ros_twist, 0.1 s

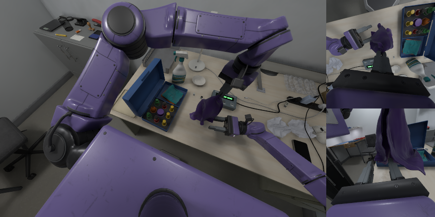R 399 -118 159, -22 97 -5, 98 22 0, 43. L 453 -83 332, -5 2 -100, 33 94 0, 3. Base. Head 25 62. Camera 109 27 698, 43 20 -88, 42 -91 0

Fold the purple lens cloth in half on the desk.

right_twist: {linear: {x: 0.000, y: 0.000, z: 0.000}, angular: {x: 0.00, y: 0.00, z: 0.00}}
right_gripper: {position: 0.043}
left_twist: {linear: {x: 0.000, y: 0.000, z: 0.000}, angular: {x: 0.00, y: 0.00, z: 0.00}}
left_gripper: {position: 0.001}
cmd_vel: {linear: {x: 0.000, y: 0.000}, angular: {z: 0.00}}
head: {pan: 0.00, tilt: 0.00}
